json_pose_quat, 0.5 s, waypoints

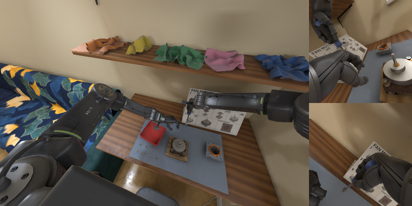R 611 -35 253, -2 10 -100, 100 7 -1, 19, tips 13 20 104, 19 49 103, 5 53 106, -9 37 47, -18 35 43. L 520 21 141, -3 -42 -91, -52 78 -35, 26, tips 12 -20 104, 20 -59 106, 5 -58 105, -8 -34 55, -18 -33 50. Base. Camera 132 27 753, 66 23 -71, 33 -94 0
{"right": {"position": [0.611, -0.035, 0.253], "rotation": [0.039, -0.681, -0.731, -0.029], "gripper": 0.019, "thumb": [0.013, 0.020, 0.104], "index": [0.019, 0.049, 0.103], "middle": [0.005, 0.053, 0.106], "ring": [-0.009, 0.037, 0.047], "little": [-0.018, 0.035, 0.043]}, "left": {"position": [0.520, 0.021, 0.141], "rotation": [0.074, 0.260, -0.941, 0.205], "gripper": 0.026, "thumb": [0.012, -0.020, 0.104], "index": [0.020, -0.059, 0.106], "middle": [0.005, -0.058, 0.105], "ring": [-0.008, -0.034, 0.055], "little": [-0.018, -0.033, 0.050]}, "base": [0.000, 0.000, 0.000]}

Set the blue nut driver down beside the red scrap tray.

{"right": {"position": [0.613, -0.035, 0.184], "rotation": [0.037, -0.700, -0.712, -0.030], "gripper": 0.004, "thumb": [0.013, 0.031, 0.101], "middle": [0.005, 0.045, 0.102], "ring": [-0.009, 0.036, 0.047]}, "left": {"index": [0.020, -0.059, 0.105], "middle": [0.005, -0.059, 0.105], "ring": [-0.008, -0.034, 0.056], "little": [-0.018, -0.033, 0.049]}}
